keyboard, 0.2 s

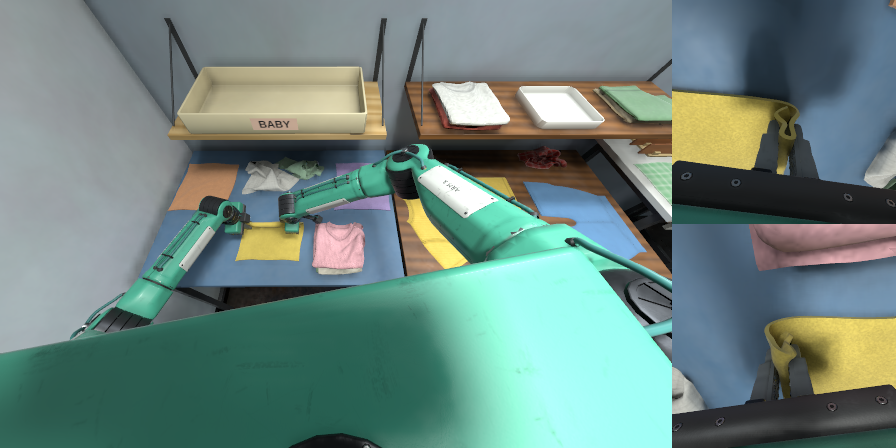R -164 775 444, -11 96 25, -1 25 -97, 11. L -347 775 442, 10 96 27, -2 -27 96, 11. Base. Camera 806, 0 87 50, 100 0 0

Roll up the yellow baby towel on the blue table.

R> s2 i6 x2 L> r1 s1 i6 x2
